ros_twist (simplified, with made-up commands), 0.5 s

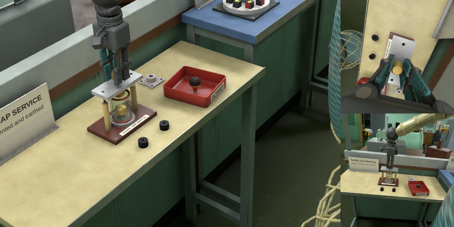R 720 107 160, 1 1 -100, 97 -24 0, 24. Base. Camera 11 1174 918, 38 -72 -58, -90 -43 -6

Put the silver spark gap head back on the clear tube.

twist: {linear: {x: 0.000, y: 0.000, z: -0.018}, angular: {x: 0.00, y: 0.00, z: 0.00}}
gripper: {position: 0.000}
cmd_vel: {linear: {x: 0.000, y: 0.000}, angular: {z: 0.000}}
